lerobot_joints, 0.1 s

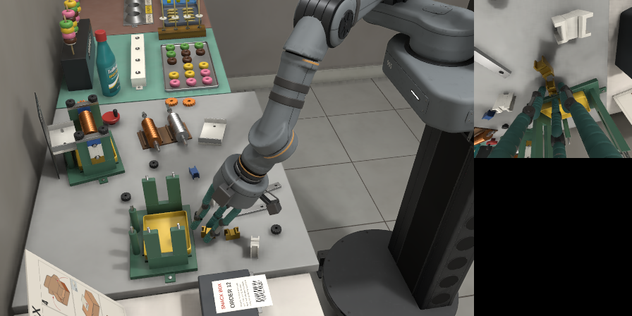R joints 53 -97 79 70 -68 32 73, 605 144 23, 46 -12 -88, -21 95 -24, 32. Torso joints 807. Base. Camera 649 866 821, -12 -76 -64, -99 16 0
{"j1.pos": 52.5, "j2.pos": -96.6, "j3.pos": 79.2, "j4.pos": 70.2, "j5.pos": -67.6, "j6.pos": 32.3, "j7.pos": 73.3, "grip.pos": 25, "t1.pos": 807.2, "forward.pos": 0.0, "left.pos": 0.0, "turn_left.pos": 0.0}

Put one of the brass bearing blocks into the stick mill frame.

{"j1.pos": 52.6, "j2.pos": -96.6, "j3.pos": 79.2, "j4.pos": 70.2, "j5.pos": -67.6, "j6.pos": 32.3, "j7.pos": 73.3, "grip.pos": 16, "t1.pos": 807.2, "forward.pos": 0.0, "left.pos": 0.0, "turn_left.pos": 0.0}
